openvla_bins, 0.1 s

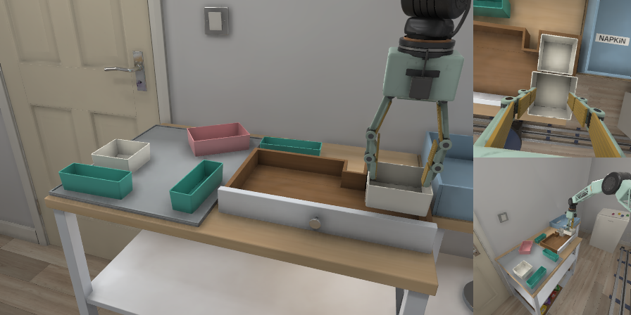R 336 27 773, 1 90 43, 94 14 -32, 94. Base. Camera 493, -1 -90 -43

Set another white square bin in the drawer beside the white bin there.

128 134 131 128 128 128 136 128 128 128
